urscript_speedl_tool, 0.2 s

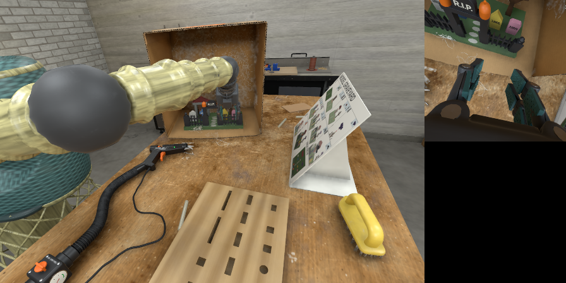R 43 342 801, 5 87 49, 100 0 -10, 54. Base. Camera 479, -4 51 86, 100 8 0

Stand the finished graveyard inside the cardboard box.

speedl(in_tool([-0.148, 0.002, -0.145, -0.01, 0.03, -0.01]), a=5)
rq_move(68)
set_base([0.000, 0.000, 0.00])
